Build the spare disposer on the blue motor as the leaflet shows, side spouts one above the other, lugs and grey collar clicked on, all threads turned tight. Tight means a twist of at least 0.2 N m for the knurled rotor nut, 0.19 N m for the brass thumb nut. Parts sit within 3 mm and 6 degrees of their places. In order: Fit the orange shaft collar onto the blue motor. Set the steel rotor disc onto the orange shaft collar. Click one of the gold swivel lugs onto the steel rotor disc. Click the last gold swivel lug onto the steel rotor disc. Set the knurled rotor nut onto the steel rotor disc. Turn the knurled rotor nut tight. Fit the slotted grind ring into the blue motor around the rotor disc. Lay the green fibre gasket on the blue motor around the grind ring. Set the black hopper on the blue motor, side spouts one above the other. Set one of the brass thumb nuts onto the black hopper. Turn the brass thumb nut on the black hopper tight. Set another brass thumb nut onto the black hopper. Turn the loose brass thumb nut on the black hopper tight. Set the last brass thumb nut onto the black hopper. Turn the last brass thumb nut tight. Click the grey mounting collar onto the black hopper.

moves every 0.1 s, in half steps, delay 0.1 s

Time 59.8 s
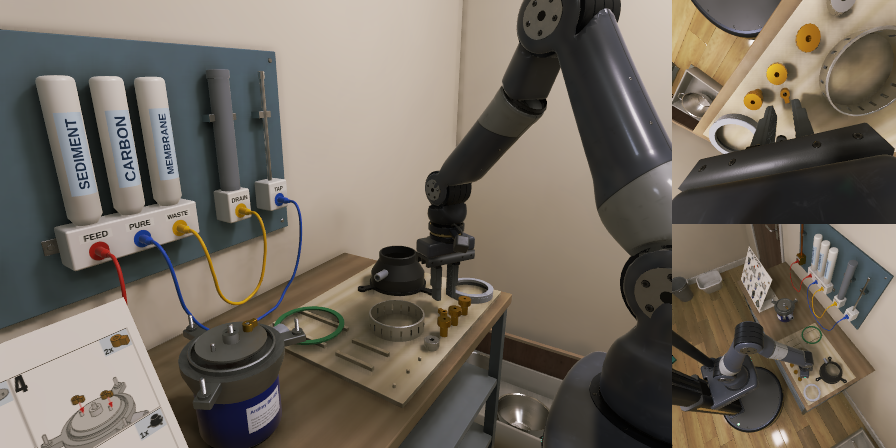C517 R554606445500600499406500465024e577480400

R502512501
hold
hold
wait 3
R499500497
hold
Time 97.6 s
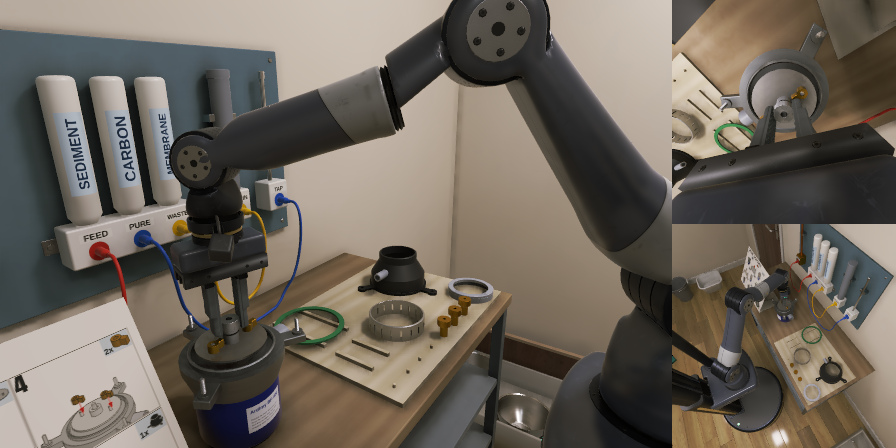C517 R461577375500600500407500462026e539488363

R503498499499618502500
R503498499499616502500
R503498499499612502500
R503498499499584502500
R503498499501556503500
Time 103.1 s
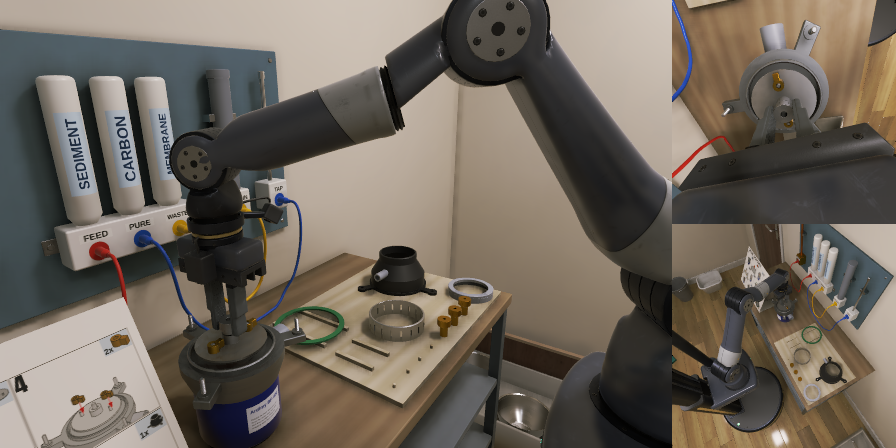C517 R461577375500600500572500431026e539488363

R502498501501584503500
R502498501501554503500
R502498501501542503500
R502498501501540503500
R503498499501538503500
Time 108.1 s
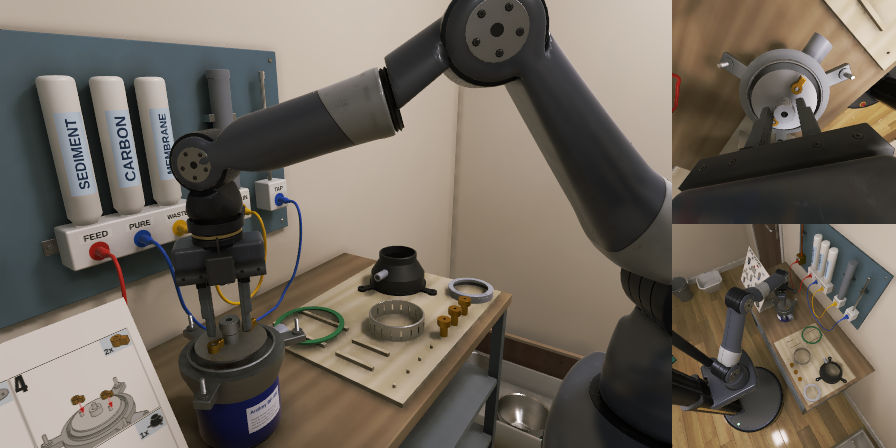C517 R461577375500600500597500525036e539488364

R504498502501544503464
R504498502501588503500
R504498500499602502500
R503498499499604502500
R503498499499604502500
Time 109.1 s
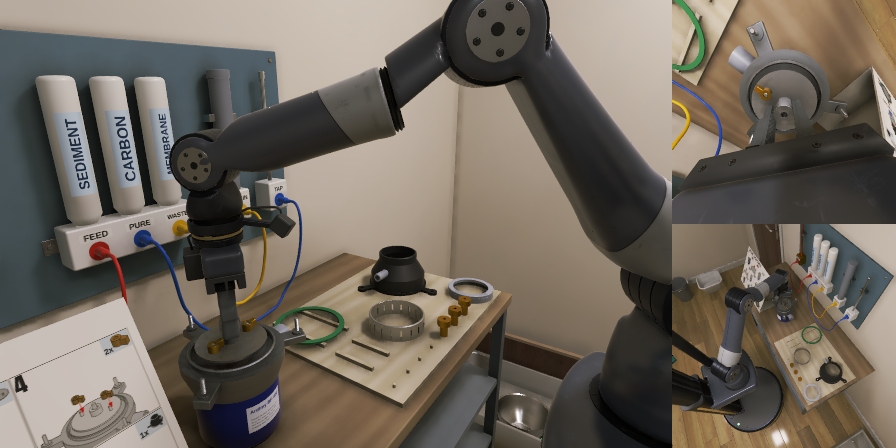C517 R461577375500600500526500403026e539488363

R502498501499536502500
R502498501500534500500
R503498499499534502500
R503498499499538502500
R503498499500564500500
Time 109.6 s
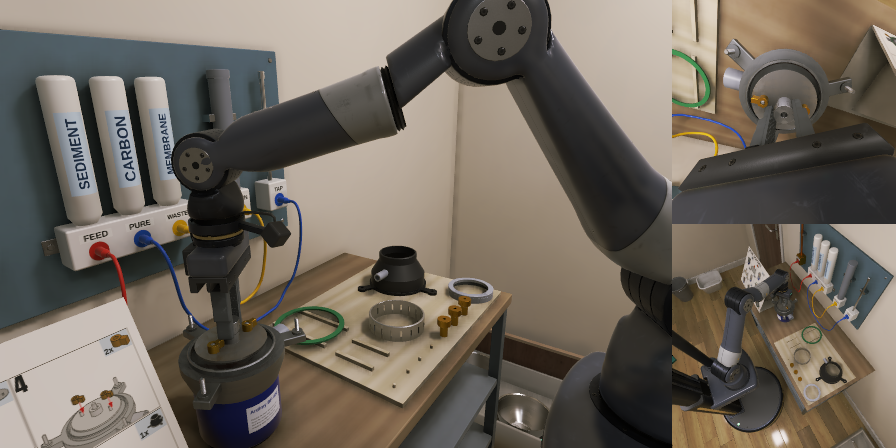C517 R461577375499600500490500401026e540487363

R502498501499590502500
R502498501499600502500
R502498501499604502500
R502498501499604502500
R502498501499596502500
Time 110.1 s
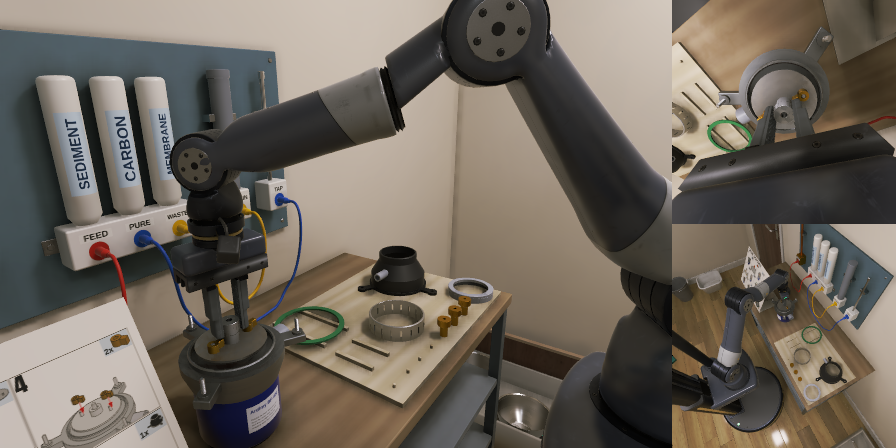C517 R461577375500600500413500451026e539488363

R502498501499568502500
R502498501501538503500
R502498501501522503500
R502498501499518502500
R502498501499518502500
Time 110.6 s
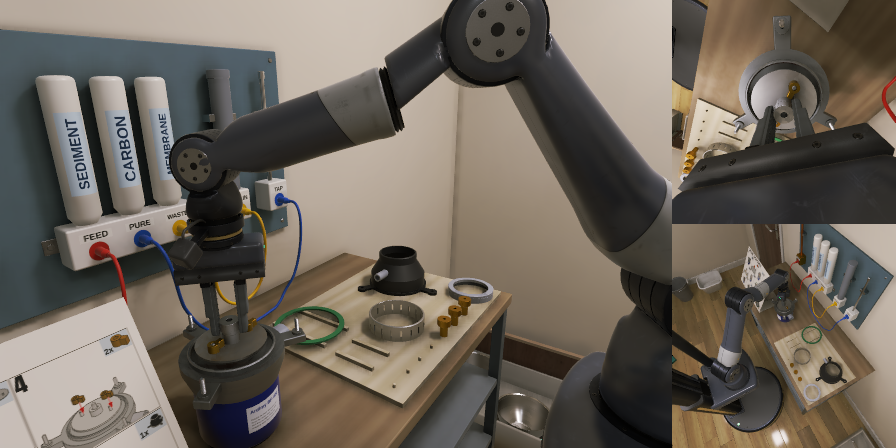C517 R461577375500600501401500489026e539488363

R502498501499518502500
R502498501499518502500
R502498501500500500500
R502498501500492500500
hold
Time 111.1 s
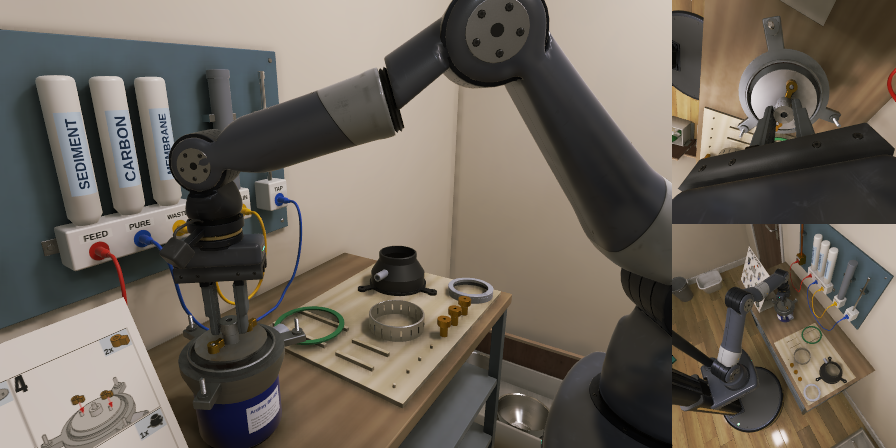C517 R461577375500600500400500496026e539488363

hold
hold
R502498501500510500500
R502498501500520500500
R502498501500516500500
hold
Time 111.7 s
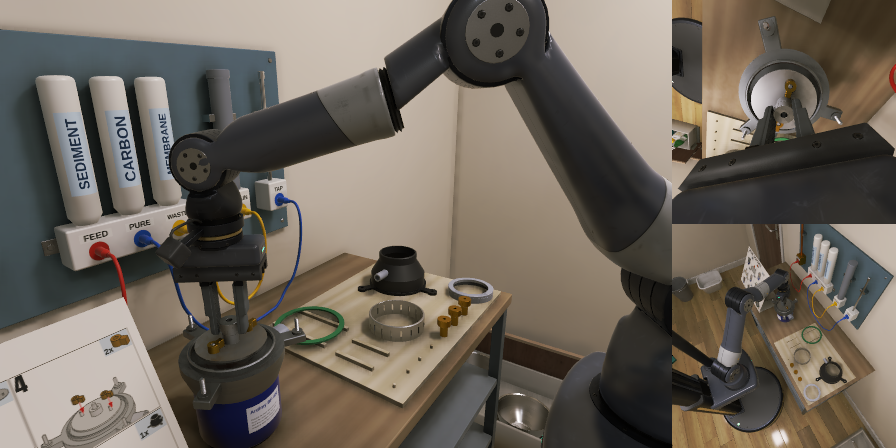C517 R461577375501600500400501505026e539488363

hold
R502498501500502500510
hold
hold
R504498500
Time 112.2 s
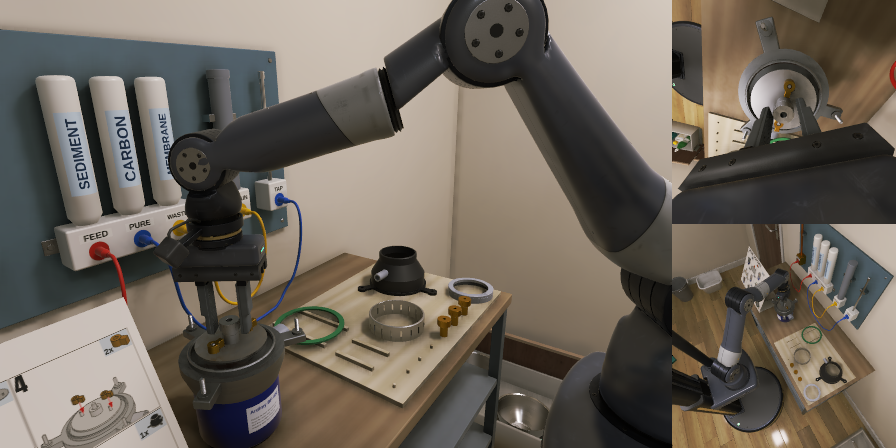C517 R461577375501600500400501506036e539488363

hold
hold
hold
R502480501
R505460502499500502500
R517444512496504505500
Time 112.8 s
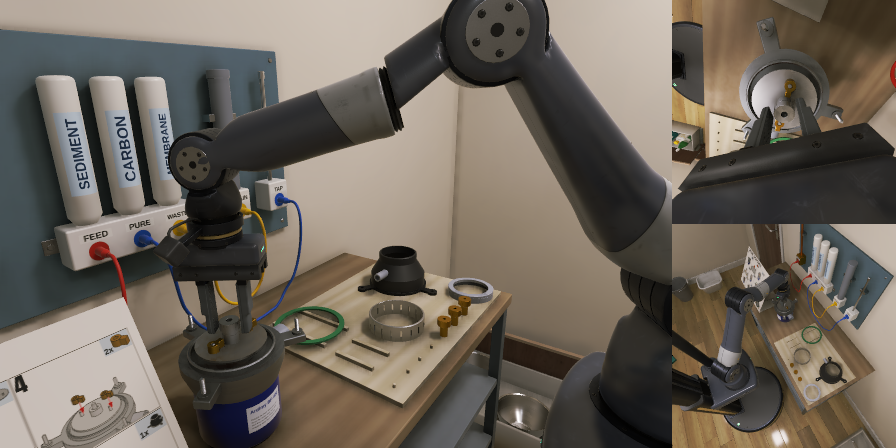C517 R461574375500600500400500506036e541487363

R531446523491510509500
R557474544483518508500
R580508561476524504500
R587526569471528506500
R587530569469534510500
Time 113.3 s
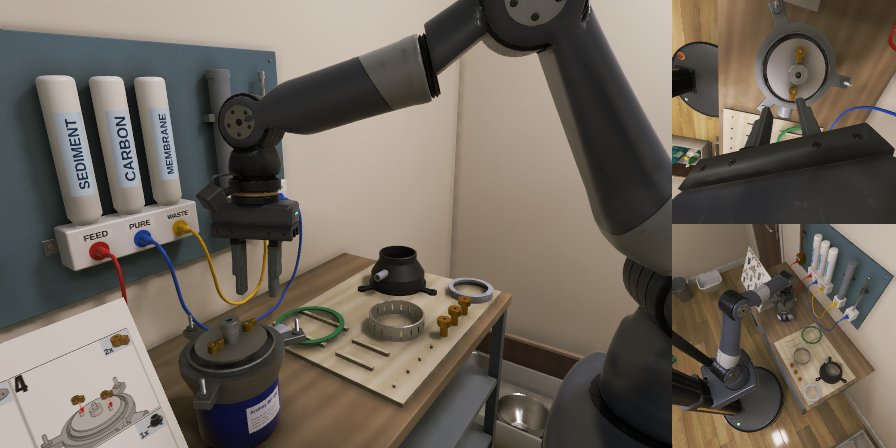C517 R475569386493599486402496521036e555478371

R588532571467540515500
R587530570465544519500
R584528571468548521500
R583528573470552522500
R580526574474554523500
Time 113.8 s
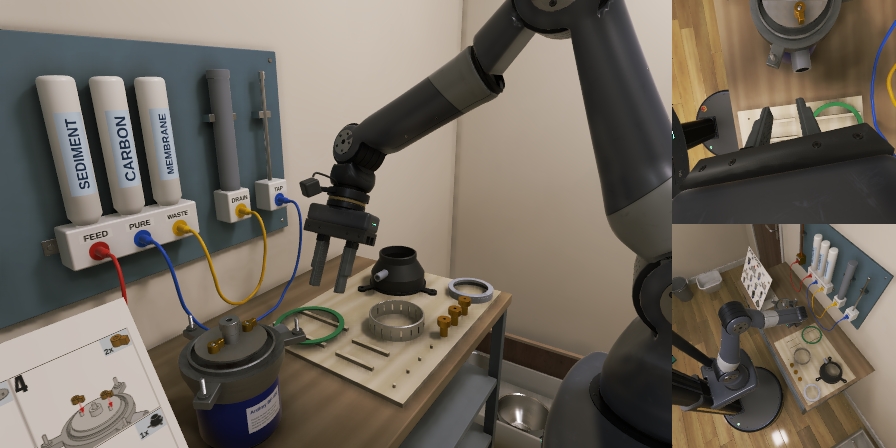C517 R499577406466587465421493561036e570474383

R581528577477556522500
R582528580479556521500
R583528582482556520500
R583528582486554520500
R584530580489550519500
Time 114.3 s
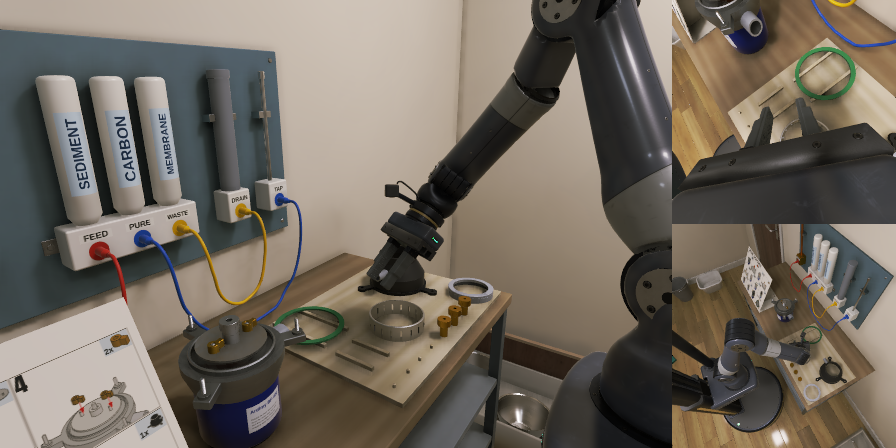C517 R521585427432570477465497593036e583476397

R578528575493544516500
R564528567495534515500
R543530550497522512500
R525534538498514508500
R504530520
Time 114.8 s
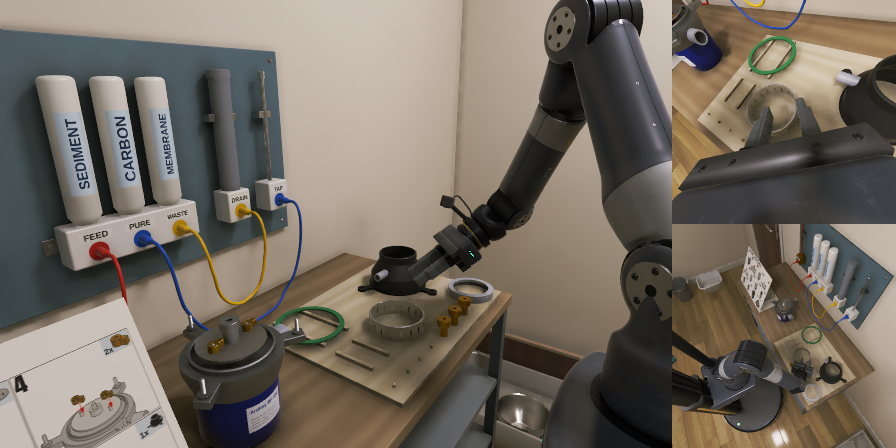C517 R539593445418558498497500600036e592484411

R492526507
R490516502
R493508501
hold
hold
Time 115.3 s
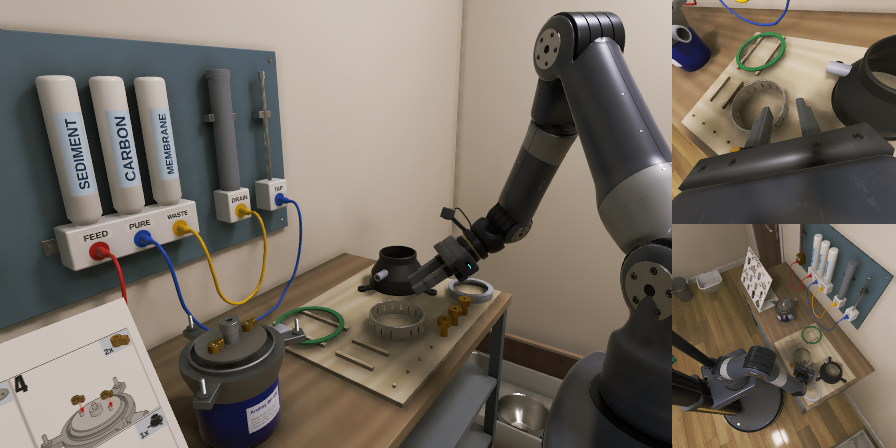C517 R537598447418557499498500600036e590487415

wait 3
R499500497
hold
R499500497
hold
hold
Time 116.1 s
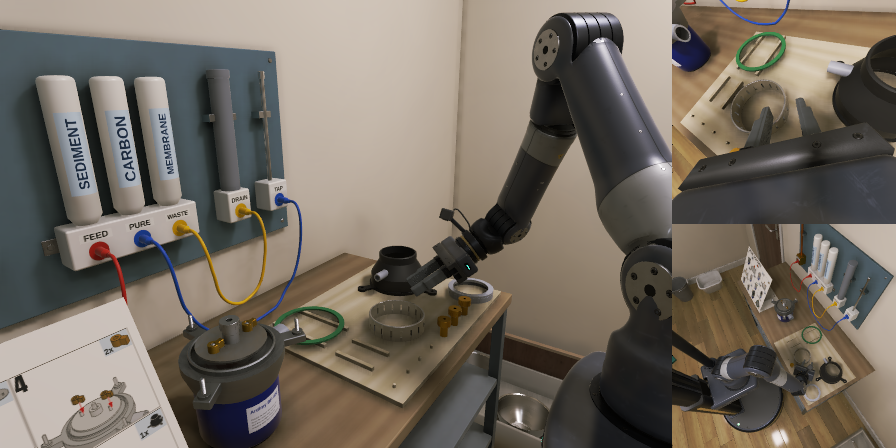C517 R537599447418557499498500600036e590487415

R501498498500500500480
hold
hold
R500500500
hold
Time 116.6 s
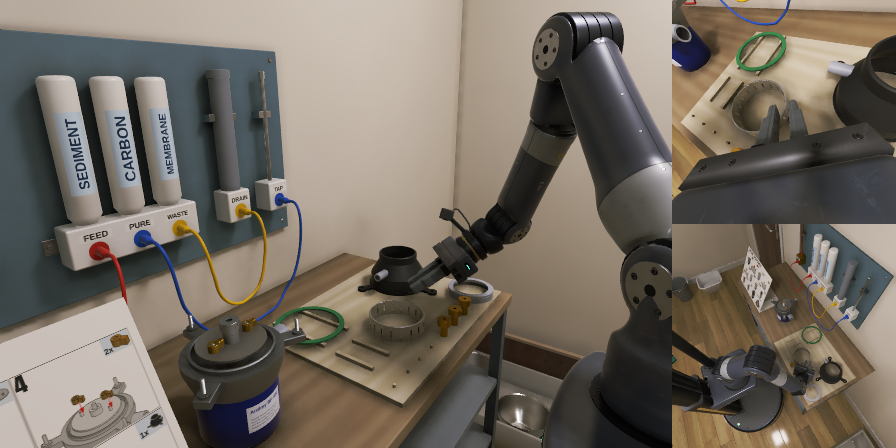C517 R537598447418557499498500600016e590487415

hold
hold
R483510499
R463520499
R455526497
R455530497
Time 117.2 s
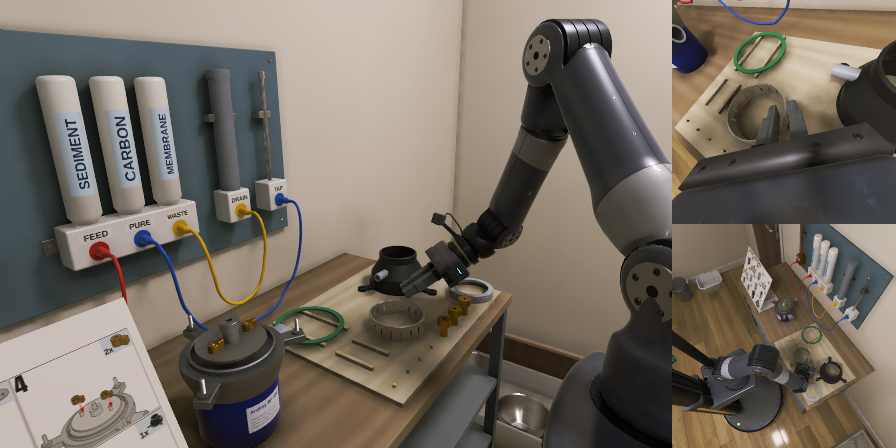C517 R530602447418557498498500600016e585490417

R463526499
R475518497
R487510499
R494506499
R500502500
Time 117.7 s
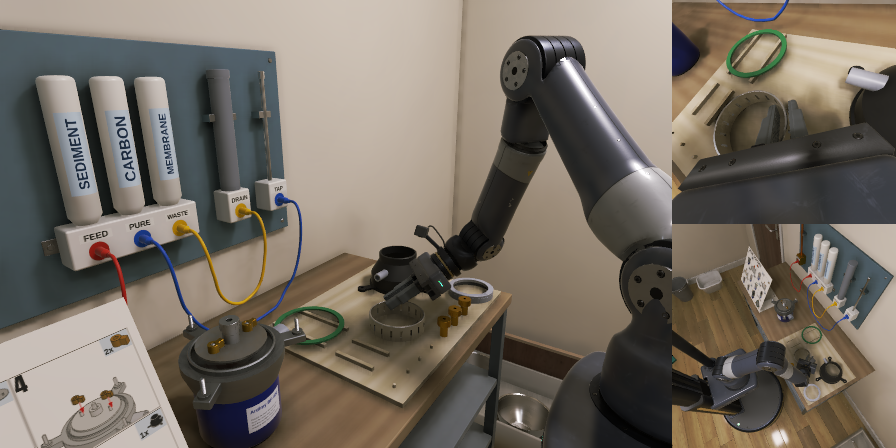C517 R524607447418557499498500600016e580494420

hold
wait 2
R500500500500500500484
hold
hold
R501498498
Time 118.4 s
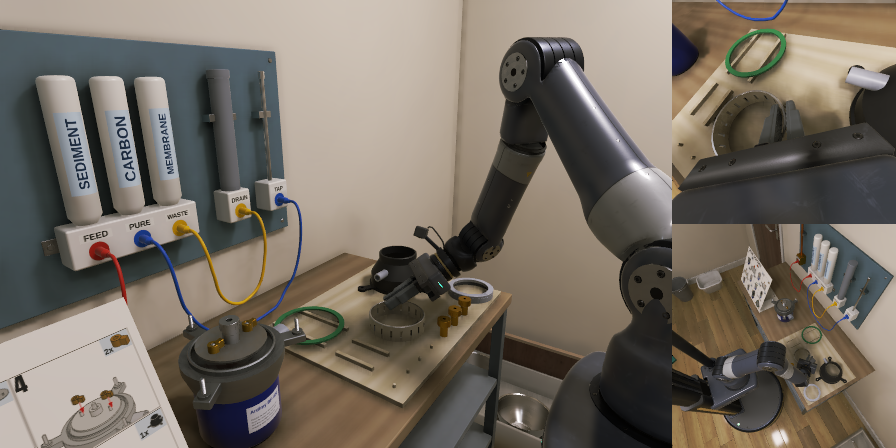C517 R524608447418557499498500600006e580494420

hold
hold
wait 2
R501480498
R499458497
R494434493
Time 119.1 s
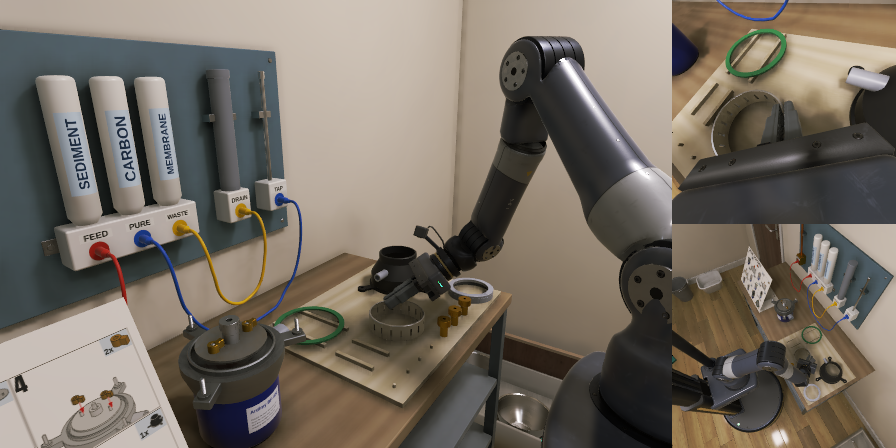C517 R524605447418557499498500600005e581491417

R484420482500496500500
R462420458499488502500
R439426437497482501500
R426432426496480500500
R424436421496480498500
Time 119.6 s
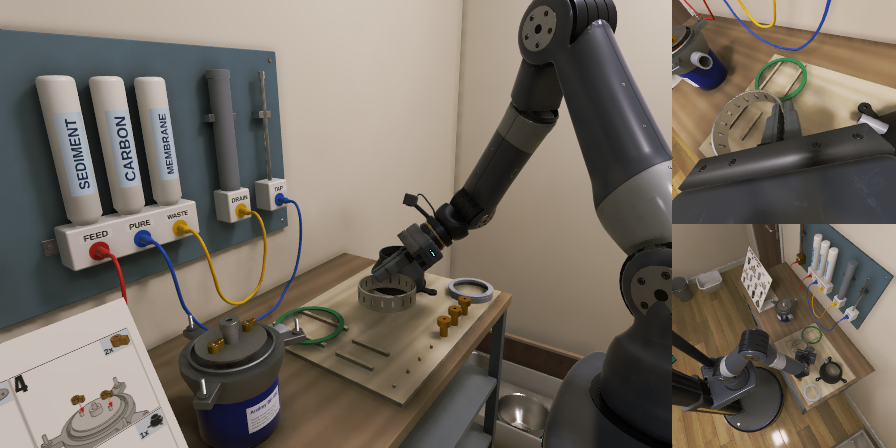C517 R513585436419557491489500599005e578479399

R422438420498480499500
R422438420500480500500
R423438423501482503500
R421438422501484503500
R421442422500484504500
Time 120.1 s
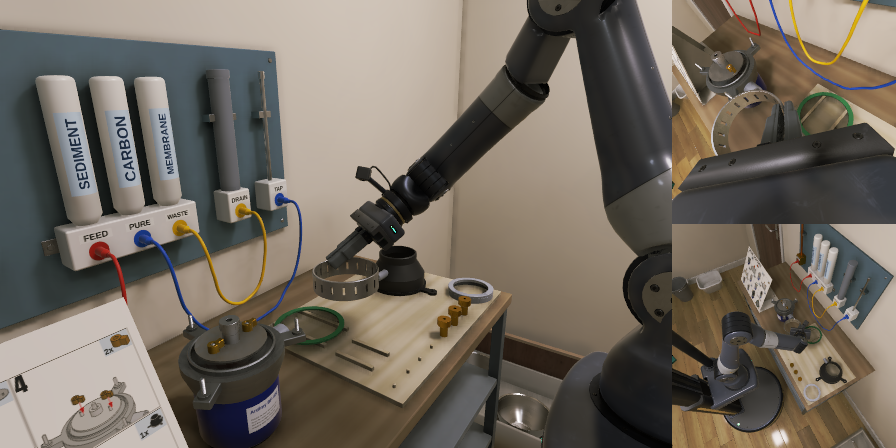C517 R491569415422558476471500596005e574473383

R423448423500484504500
R425460428499486502500
R432476436498490499500
R444494450498492499500
R455508464
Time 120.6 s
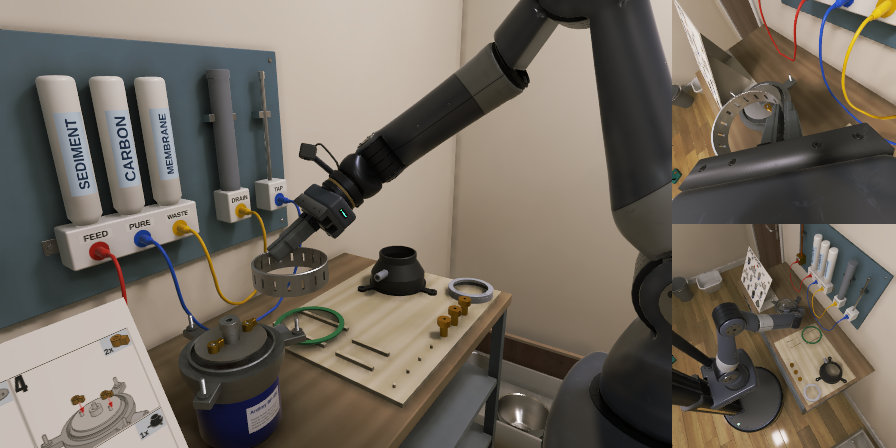C517 R470559395425557467460500591005e568473377

R470516480
R482514487
R490510493
R496506498
R500502500
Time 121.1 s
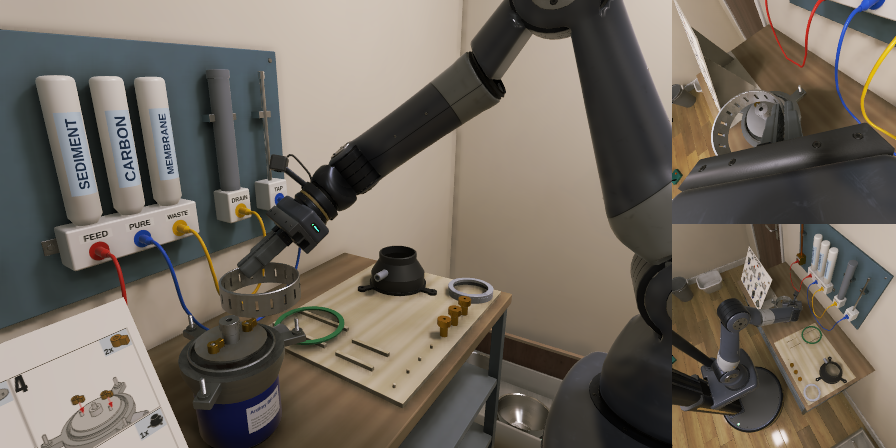C517 R463562391425557466459500591005e563475377

hold
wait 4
R504496502
hold
hold
hold
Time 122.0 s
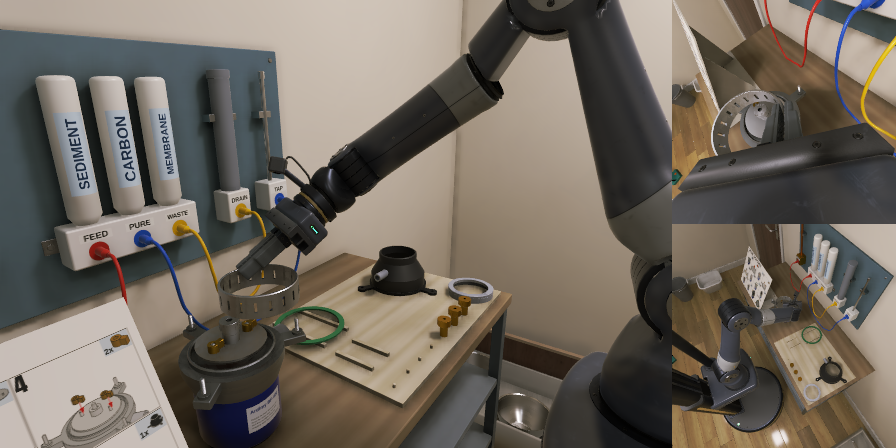C517 R463563391425557466459500591005e563475377

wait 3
R490498493
R475500487498498499500
R463502481
R459506479
R470520484
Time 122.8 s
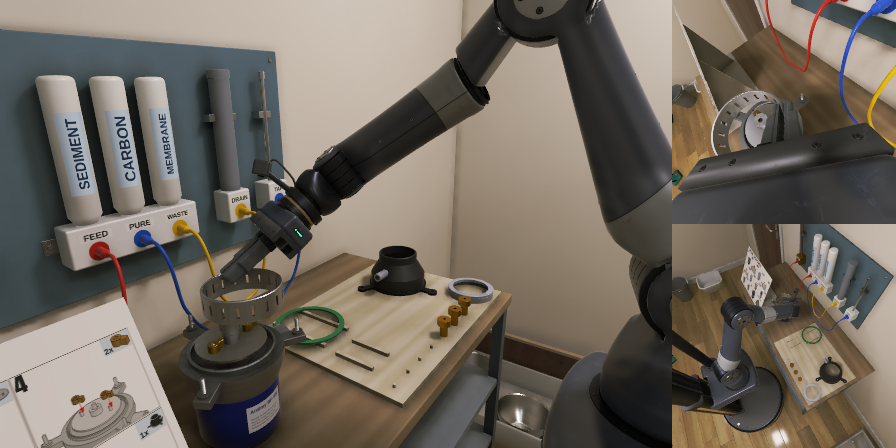C517 R456564387426558465458500591005e558478377

R484536493
R495546496
R501548498
R504540502
R504528502
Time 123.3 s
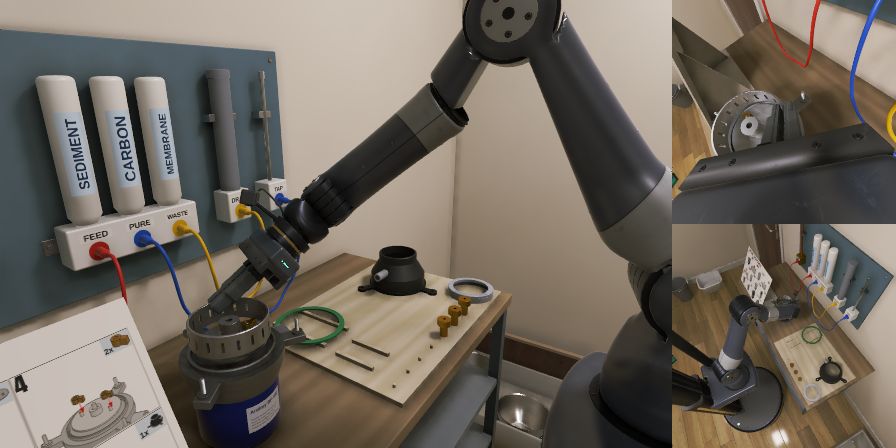C517 R453576386426557465458500591005e550483379

R504516500
R503508499
hold
hold
R503498499500500500511
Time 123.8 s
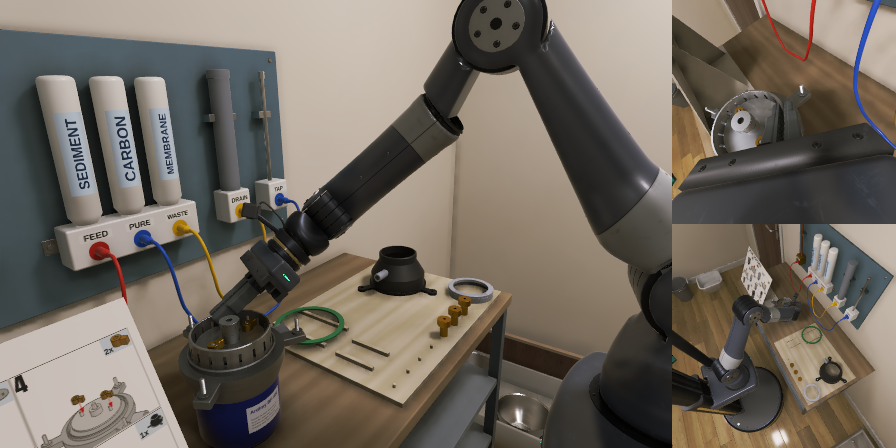C517 R453579386426557465458500591005e549484380

hold
hold
hold
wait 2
R504478502
R505458504499502502500
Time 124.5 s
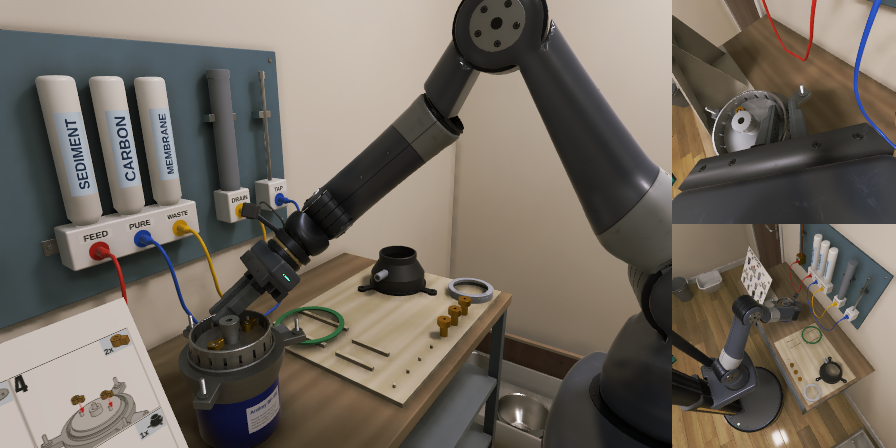C517 R453579386426557465458500591016e549484380

R516446518501506507500
R532450537499514511500
R554486560497522507500
R571526581493530501500
R579546591492536498500
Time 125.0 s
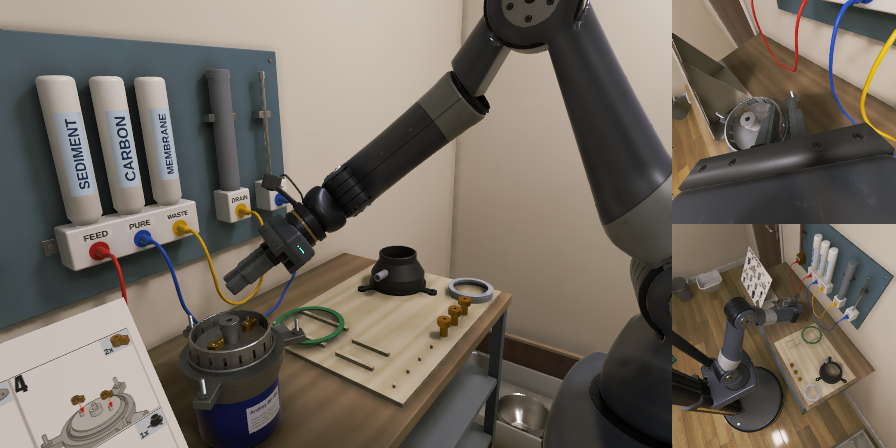C517 R462570396419553475470500595016e560478381

R580550594494538499500
R582550595496540498500
R581552597496542498500
R582552595499542497500
R582550595502542495500
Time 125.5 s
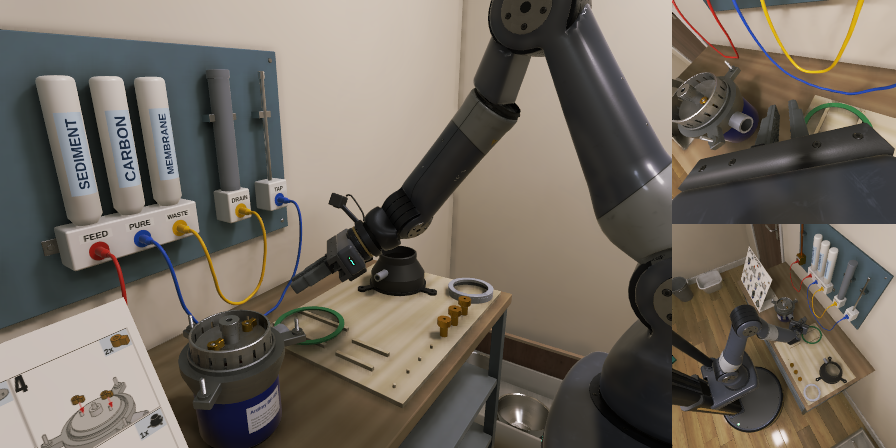C517 R484584422415553503507505600016e564480391

R578548589503538493500
R567546579503534493500
R543544564505526494500
R519540546504518495500
R502534529
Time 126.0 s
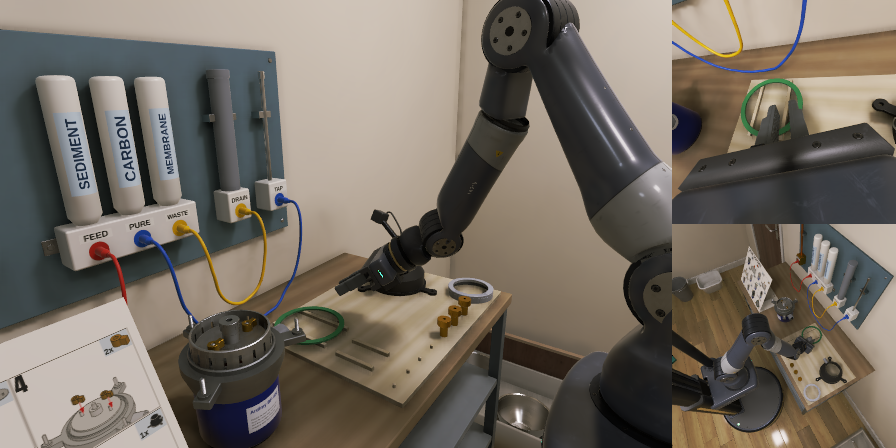C517 R501597443424557530537501593016e564486401

R492526514
R490516507
R492508503
hold
hold
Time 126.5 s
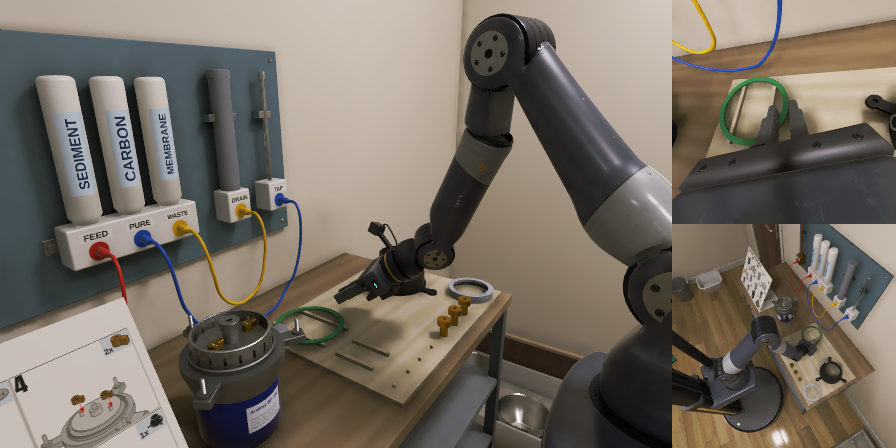C517 R499603446425558532539500592016e561489404

hold
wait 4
R501498498500500500504
hold
hold
hold
